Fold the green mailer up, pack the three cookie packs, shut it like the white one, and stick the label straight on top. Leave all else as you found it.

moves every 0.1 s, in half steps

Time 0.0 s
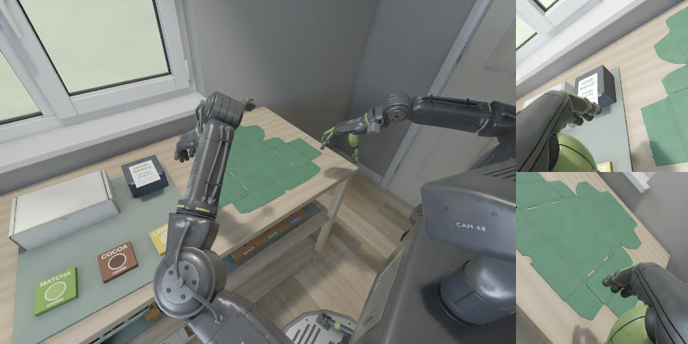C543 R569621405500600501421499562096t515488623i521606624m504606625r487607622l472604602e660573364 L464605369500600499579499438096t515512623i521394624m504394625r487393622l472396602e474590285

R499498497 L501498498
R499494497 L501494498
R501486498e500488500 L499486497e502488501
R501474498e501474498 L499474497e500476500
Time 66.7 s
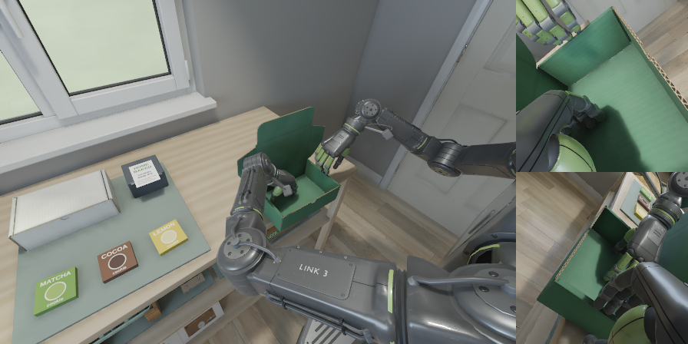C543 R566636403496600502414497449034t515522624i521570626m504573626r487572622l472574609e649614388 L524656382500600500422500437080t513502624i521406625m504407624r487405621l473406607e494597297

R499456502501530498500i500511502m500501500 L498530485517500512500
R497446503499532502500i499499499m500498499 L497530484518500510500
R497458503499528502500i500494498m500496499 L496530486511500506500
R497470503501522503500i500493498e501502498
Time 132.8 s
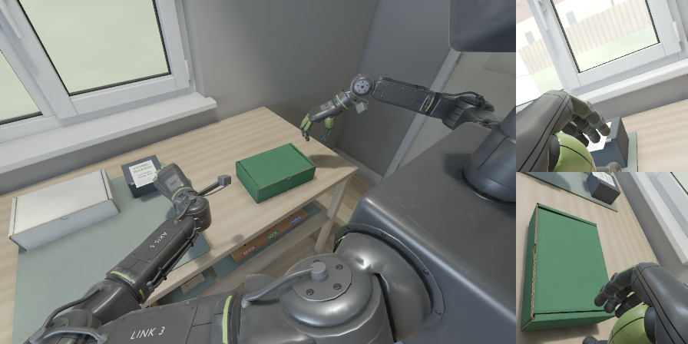C543 R553620426496600501400496502036t515521624i521572625m504573625r488573622l473576609e646579395 L440626374479574564560561449032t515476624i521430625m504430626r487429621l473428609e442589260

R512496521503476499500 L425490493487508534500
R509496518503478499500 L425490493489506534500e493476489
R509496519503478499500 L431490493490506531500
R509498526503474497500 L456492494494504519500
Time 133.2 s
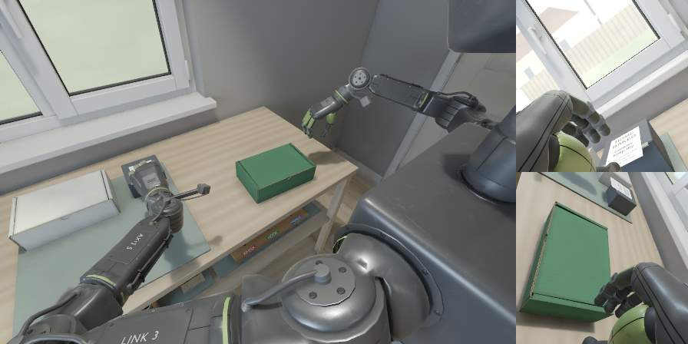C543 R555619430496600501401496487037t515521624i521572625m504573625r488573622l473576609e643580397 L425625373465573559543569441032t515476624i521430625m504430626r487429621l473428609e440584257

R507498530503468497500
R509500532503464497500
R507498530503468497500
R505498518503480497500
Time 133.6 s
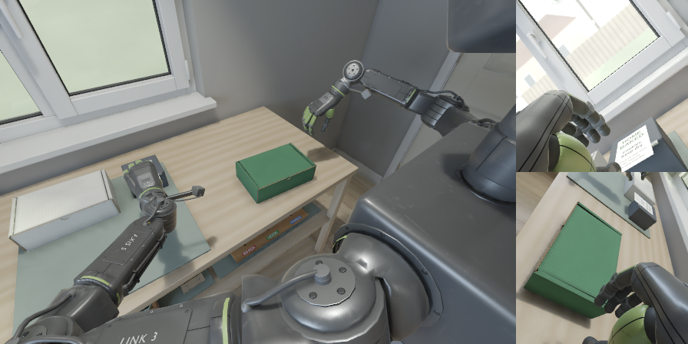C543 R557619438498600503408499461037t515521624i521572625m504573625r488573622l473576609e634582400 L422624373462572558539570439032t515476624i521430625m504430626r487429621l473428609e440584257

hold
hold
R503496497500500500500
hold
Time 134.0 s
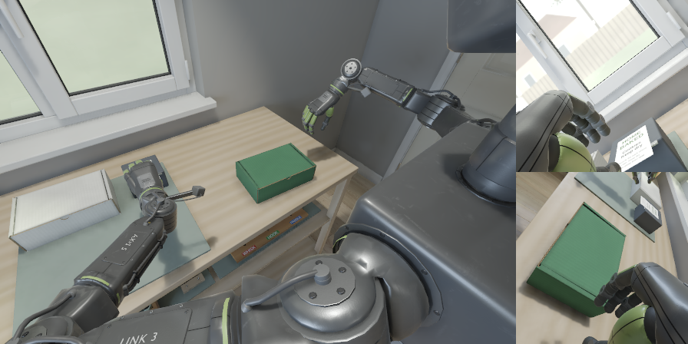C543 R557619439499600503409500458037t515521624i521572625m504573625r488573622l473576609e633582401 L422624373462572559539570440032t515476624i521430625m504430626r487429621l473428609e440584257

L500502500502500501500t500495500i500504500m500505500r500505500l500505500
L495524503512500508500
L492546506524500516500i500504500
L491558508528500517500t500498500i500501500r500502500
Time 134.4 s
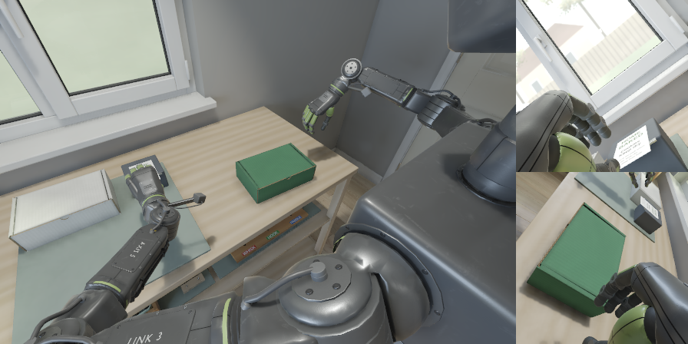C543 R558619439498600503409500458037t515521624i521572625m504573625r488573622l473576609e633581401 L421627374460567563536575444024t515472624i521433625m504434626r487433621l473432609e442590258

L493554510526500517500t500494498i500503499m500502499
L490540520521502513500t500499500i500501500
L485524529514502509500t500495499i500503500
L479512533509500505500t500493498i500504499m500502499e510516549
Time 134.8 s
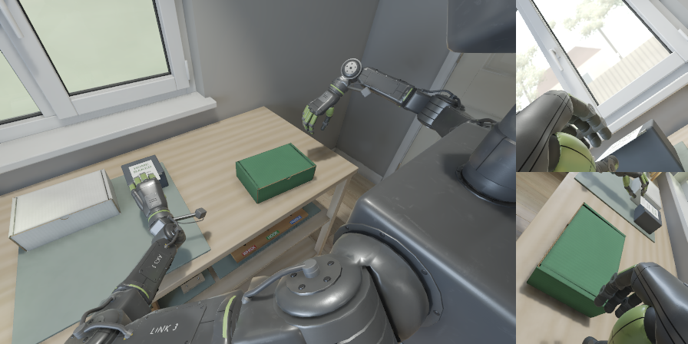C543 R557619439499600503409500458037t515521624i521572625m504573625r488573622l473576609e633581401 L418638379454549574526587458018t515469624i521435625m504436625r487435621l473432609e447601265

L479508533t500502501i500500501m500499501
L487502521501500503500i500498501
hold
hold
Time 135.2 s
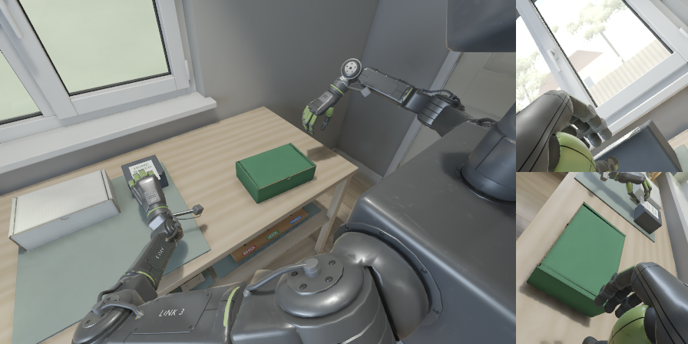C543 R557619439499600503409500458037t515521624i521572625m504573625r488573622l473576609e633581401 L415639384453547575525588460020t515470624i521435626m504435626r487435621l473432609e448602271

Lt500495500i500506500m500505500r500505500l500505500
L499498497
Lt500494500i500507500m500506500r500505500l500505500
Lt500495500i500507500m500506500r500505500l500505500
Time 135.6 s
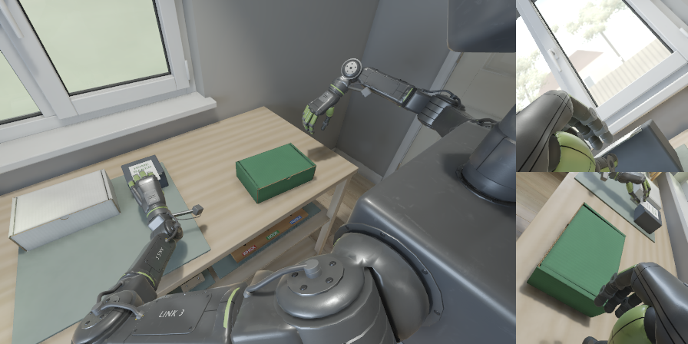C543 R557619439499600503409500458037t515521624i521572625m504573625r488573622l473576609e633581401 L414639384453547575525588460010t515465625i521441626m504440626r487439621l473437609e448602271

Lt500495500i500507500m500506500r500505500l500505500
Lt499495500i500507500m500506500r500505500l500505500
Lt499495500m500505500r500505500l500505500
Lt500496498m500501499r500509500l500509500
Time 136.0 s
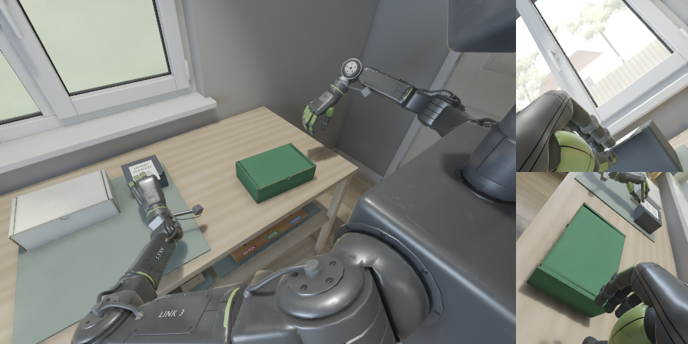C543 R557619439499600503409500458037t515521624i521572625m504573625r488573622l473576609e633581401 L415639384453547575525588460001t515463625i521447626m504446626r487445622l473443609e448602271

Lt501491496i499505498m500501498
Lt501487495i499506498m500502498
Lt501486495i499505498r501502499
L501496498t501485495i500505498m500503499r501502499
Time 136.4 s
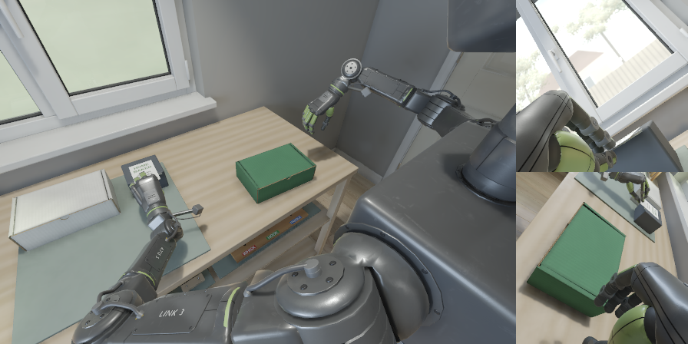C543 R558619439499600503409500458037t515521624i521572625m504573625r488573622l473576609e633581401 L414639384453547575524588460000t515462625i521449626m504448625r487451622l473451609e448602271

L500484500
L499466502
L499456502499500497500
L499450502497500497500t501488496
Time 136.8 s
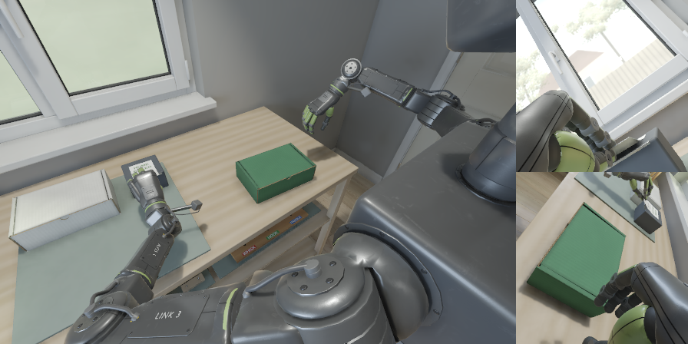C543 R557619439499600503409500458037t515521624i521572625m504573625r488573622l473576609e633581401 L414633384453548574525588460000t515461624i521450625m504449624r488452622l473451609e446600270

L501444498
L504442495498500499500
L511442493e486470485
L523444493
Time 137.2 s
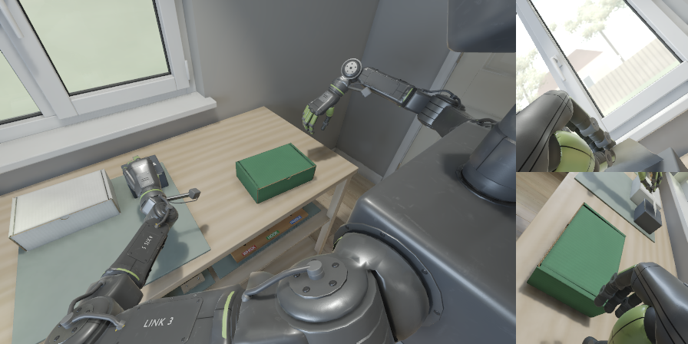C543 R558619439499600503409500458037t515521624i521572625m504573625r488573622l473576609e633581401 L415622384454550573526587458000t515461624i521451625m504448625r488452621l473451609e444595266

L546462500
L571482508
L590494514500502500500
L598498516e510518528
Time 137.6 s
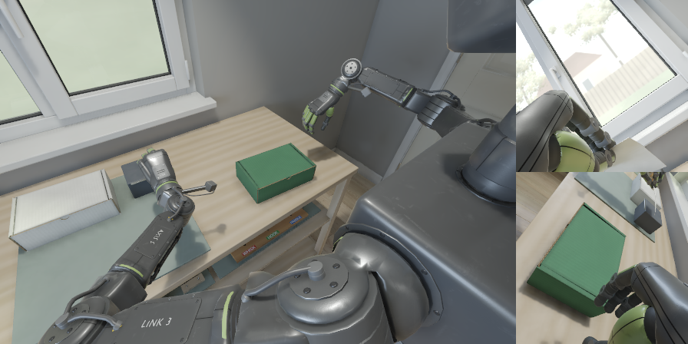C543 R557619439499600503409500458037t515521624i521572625m504573625r488573622l473576609e633582401 L429617385454550574526587458000t515461624i521451625m504448625r488452621l473451609e444595267

L601500519502502501500e511520537
L601500519e516526541
L601502517e522532543
L600500517500502500500e525532546
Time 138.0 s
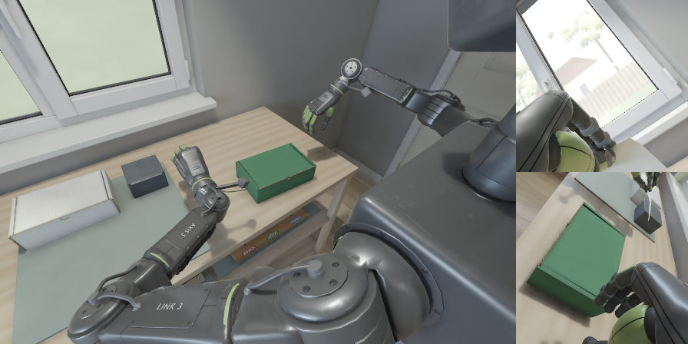C543 R557619439499600503409500458037t515521624i521572625m504573625r488573622l473576609e633581401 L451617390454549574525587458000t515461624i521451625m504448625r488452621l473451609e447600275

L600502517e529532549
L600500517502502501500t502488496i499503499m501504498e532532552
L601498517e539534556
L601502517e543534556
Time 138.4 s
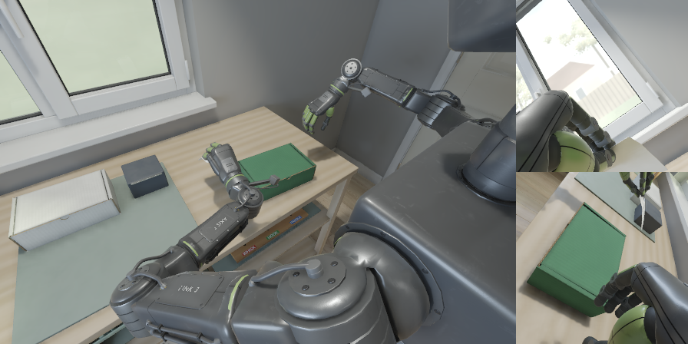C543 R558619439499600503409500458037t515521624i521572625m504573625r488573622l473576609e633581401 L473617394455548575525588458000t515460624i521450626m504448625r488453621l473451609e454607286

L600502517502502501500e549532557
L598500516e552530554
L600500517500502500500e558528554
L600500517500502500500e565526554
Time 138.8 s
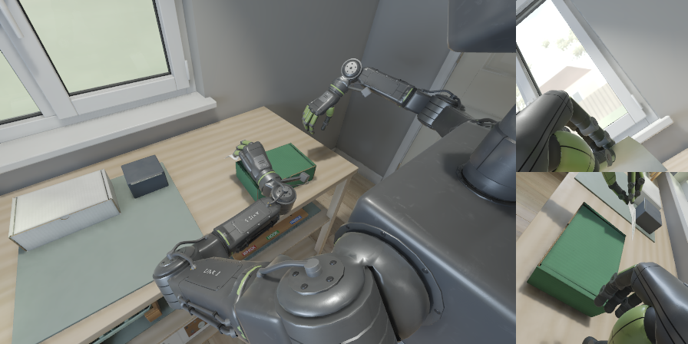C543 R558619439499600503409500458037t515521624i521572625m504573625r488573622l473576609e633581401 L492618398456548576524588459000t515460624i521450626m504448625r488453621l473451609e466614298

L600500517e567522553
L600502517e572520552
L600500517502502501500e575516549
L592500514e573512542
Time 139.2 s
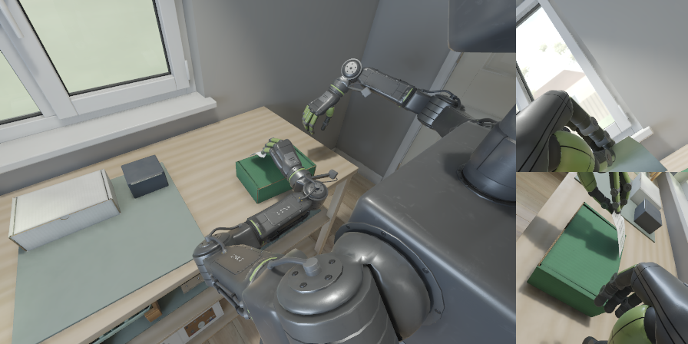C543 R558619439499600503409500458037t515521624i521572625m504573625r488573622l473576609e633582401 L517618403456547577523588459000t515460624i521450626m504448625r488453621l473451609e481619309

L556498507
L519498500
hold
hold
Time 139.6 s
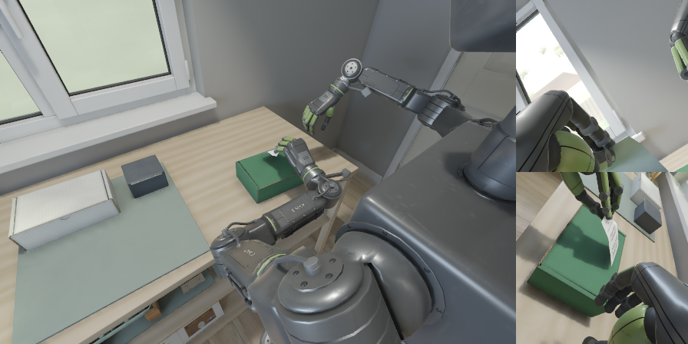C543 R558619439498600503409500458037t515521624i521572625m504573625r488573622l473576609e633581401 L524618404456547577523588459000t515460624i521450626m504448625r488453621l473451609e487620312

hold
R501498498 Lt503489496
R487502489 L501510498
R459510477500496500500 L501532496501498498500
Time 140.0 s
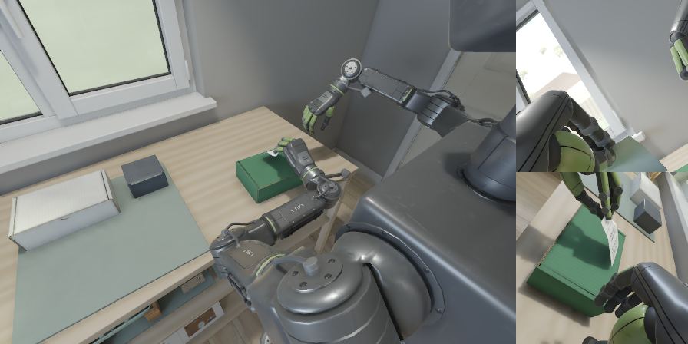C543 R557620438498600503409500458037t515521624i521572625m504573625r488573622l473576609e632582401 L524619404457547577523588459000t515460624i521449626m504448625r488453621l473451609e487620312

R439514466500492500500 L503546490503498497500
R434516464500492500500e462510509 L504548489503498497500
R434516464500492500500 L505542485503498499500
R436514465500494500500 L508536482504500501500
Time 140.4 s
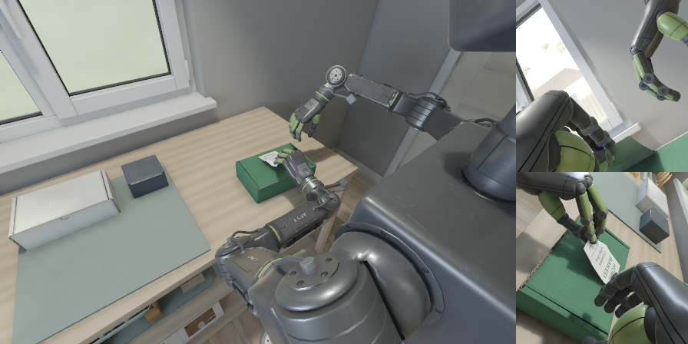C543 R545623432499600503411500454037t515521624i521572625m504573625r488573622l473576609e624584403 L525628403456547577525588461000t515460624i521449626m504448625r488453621l473451609e490624309

R453510470502496501500 L510534482e510508495
R478504485502498501500 L507532485504500501500
L505524491
R501498498
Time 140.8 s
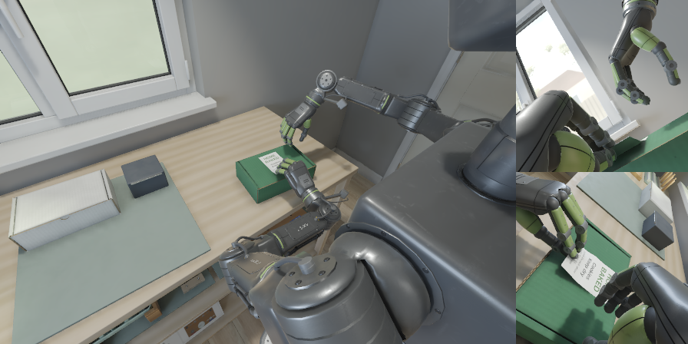C543 R537625428498600503413500451037t515521624i521572625m504573625r488573622l473576609e620586403 L526636400456544578524590463000t516460624i521449626m504449624r488451622l473451609e492626307

hold
L499498497500500500500r500503499
hold
R481502486
